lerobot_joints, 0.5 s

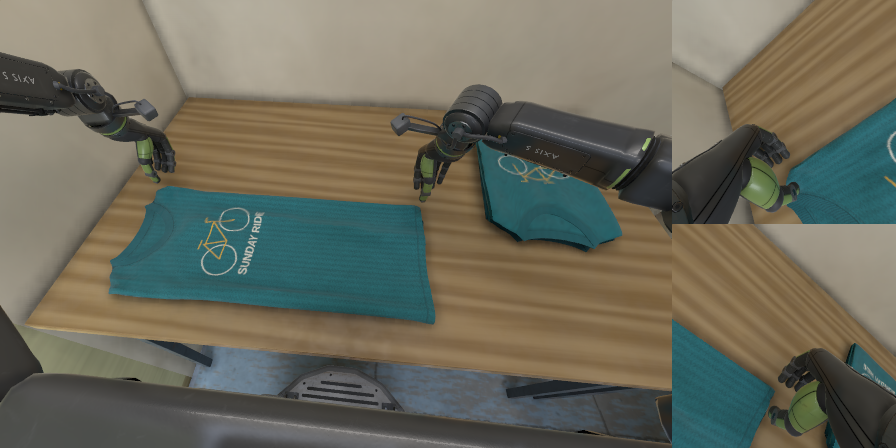R joints 86 36 -93 92 -110 74 -122, 534 -142 83, -29 0 -96, 96 1 -29, 35, tips 15 22 124, 21 72 125, 4 72 125, -13 72 122, -28 74 110. L joints -55 138 7 73 -33 33 169, 531 463 83, -29 0 -96, -96 -1 29, 35, tips 15 -22 124, 21 -72 125, 4 -72 125, -13 -72 121, -27 -74 109. Torso joints 387. Base. Head 6 54. Camera 96 8 545, 58 6 -81, 10 -100 0
{"right_j1.pos": 86.4, "right_j2.pos": 36.1, "right_j3.pos": -92.8, "right_j4.pos": 91.6, "right_j5.pos": -110.1, "right_j6.pos": 73.5, "right_j7.pos": -121.7, "right_grip.pos": 37, "right_thumb_x.pos": 15.5, "right_thumb_y.pos": 21.8, "right_thumb_z.pos": 124.2, "right_index_x.pos": 21.1, "right_index_y.pos": 71.7, "right_index_z.pos": 125.2, "right_middle_x.pos": 4.3, "right_middle_y.pos": 72.0, "right_middle_z.pos": 125.1, "right_ring_x.pos": -12.8, "right_ring_y.pos": 72.5, "right_ring_z.pos": 121.6, "right_little_x.pos": -27.9, "right_little_y.pos": 74.0, "right_little_z.pos": 109.6, "left_j1.pos": -54.6, "left_j2.pos": 138.2, "left_j3.pos": 6.7, "left_j4.pos": 72.8, "left_j5.pos": -32.6, "left_j6.pos": 32.7, "left_j7.pos": 169.3, "left_grip.pos": 37, "left_thumb_x.pos": 15.2, "left_thumb_y.pos": -21.6, "left_thumb_z.pos": 124.3, "left_index_x.pos": 21.0, "left_index_y.pos": -71.8, "left_index_z.pos": 125.1, "left_middle_x.pos": 3.8, "left_middle_y.pos": -72.0, "left_middle_z.pos": 125.1, "left_ring_x.pos": -12.6, "left_ring_y.pos": -72.3, "left_ring_z.pos": 121.5, "left_little_x.pos": -27.4, "left_little_y.pos": -74.3, "left_little_z.pos": 109.2, "t1.pos": 386.5, "forward.pos": 0.0, "left.pos": 0.0, "turn_left.pos": 0.0, "pan.pos": 5.6, "tilt.pos": 54.4}

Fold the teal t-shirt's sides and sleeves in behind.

{"right_j1.pos": 85.6, "right_j2.pos": 36.1, "right_j3.pos": -92.6, "right_j4.pos": 91.5, "right_j5.pos": -110.7, "right_j6.pos": 73.3, "right_j7.pos": -121.7, "right_grip.pos": 37, "right_thumb_x.pos": 15.3, "right_thumb_y.pos": 21.0, "right_thumb_z.pos": 124.1, "right_index_x.pos": 20.7, "right_index_y.pos": 72.4, "right_index_z.pos": 125.3, "right_middle_x.pos": 3.9, "right_middle_y.pos": 72.5, "right_middle_z.pos": 125.7, "right_ring_x.pos": -12.8, "right_ring_y.pos": 72.6, "right_ring_z.pos": 121.6, "right_little_x.pos": -27.9, "right_little_y.pos": 74.0, "right_little_z.pos": 109.6, "left_j1.pos": -55.5, "left_j2.pos": 138.1, "left_j3.pos": 7.1, "left_j4.pos": 72.7, "left_j5.pos": -32.9, "left_j6.pos": 32.2, "left_j7.pos": 169.5, "left_grip.pos": 37, "left_thumb_x.pos": 15.3, "left_thumb_y.pos": -21.7, "left_thumb_z.pos": 124.3, "left_index_x.pos": 21.0, "left_index_y.pos": -72.5, "left_index_z.pos": 125.2, "left_middle_x.pos": 3.7, "left_middle_y.pos": -72.6, "left_middle_z.pos": 125.2, "left_ring_x.pos": -12.8, "left_ring_y.pos": -71.8, "left_ring_z.pos": 121.6, "left_little_x.pos": -28.1, "left_little_y.pos": -73.5, "left_little_z.pos": 109.0, "t1.pos": 439.0, "forward.pos": 0.1, "left.pos": 0.0, "turn_left.pos": 0.0, "pan.pos": 5.6, "tilt.pos": 54.4}
